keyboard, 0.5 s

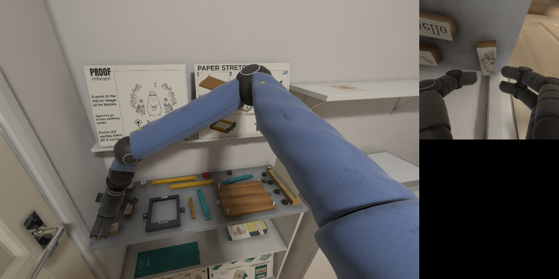R -406 590 410, -45 89 -9, 20 1 -98, 39, tips 0 -32 158, 15 30 160, -15 30 160. Base. Head -16 28. Camera 642, 0 47 88, 100 0 0

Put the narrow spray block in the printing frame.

> a8 f25 s1
